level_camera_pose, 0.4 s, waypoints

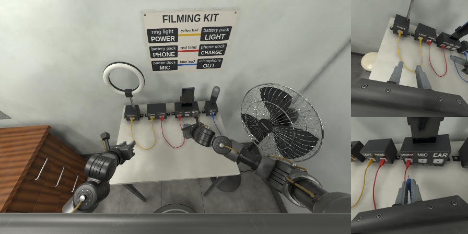R 61 680 459, -32 64 70, 91 1 42, 10. L -217 603 308, 11 66 74, 99 -15 -1, 34. Base. Head 0 52. Camera 740, 0 79 61, 100 0 0
R515670365468564570591501542010 L446651327511566574599485499034 B500500500 E500500

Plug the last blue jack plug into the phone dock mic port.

R519674376491564577599500511000
